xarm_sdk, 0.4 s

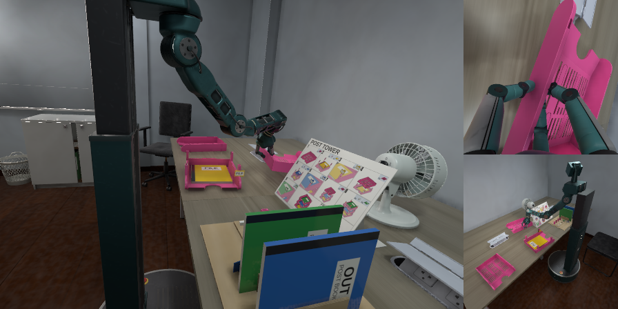R 564 298 869, 37 40 -84, 92 -27 28, 5, tips 0 -20 151, 5 3 152, -5 3 152. Base. Camera 29 -840 1211, 27 92 -27, 96 -26 7
arm.set_servo_cartesian([563.6, 297.6, 869.1, 161.6, -27.9, 82.5])
arm.set_gripper_position(27)
arm.move_thumb(0.0, -19.9, 151.1)
arm.move_index(5.2, 3.0, 151.7)
arm.move_middle(-5.3, 3.1, 152.2)
base.move(0.0, 0.0, 0.0)

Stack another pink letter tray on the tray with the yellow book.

arm.set_servo_cartesian([531.3, 343.9, 888.0, 160.3, -28.3, 72.6])
arm.set_gripper_position(163)
arm.move_thumb(0.0, 6.1, 136.4)
arm.move_index(-25.7, -14.4, 122.2)
arm.move_middle(27.5, -15.3, 121.4)
base.move(-0.1, 0.0, 0.0)
